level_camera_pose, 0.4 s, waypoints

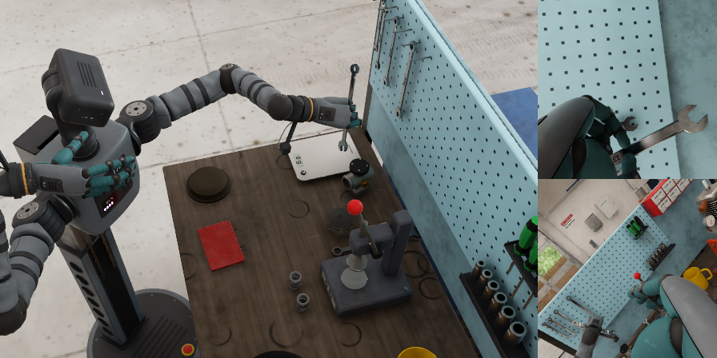R -321 845 765, 55 18 82, 83 4 -56, 96, tips 15 -12 123, 21 106 124, 4 106 125, -13 107 122, -28 104 102. L 190 1119 1121, 47 56 68, -87 15 48, 1, tips 17 -34 107, 19 -56 107, 7 -45 63, -10 -43 56, -22 -41 51. Camera 1481, -1 77 63, 100 2 0
R420711441555518582583504444096t500500500i500500500m500500500r500500500l500500500 L548780530547556568413515548001t500500500i500500500m500500500r500500500l500500500

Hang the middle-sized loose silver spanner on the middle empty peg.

L558758545567523571427499569000t500494497i500504498m500500501l501500501
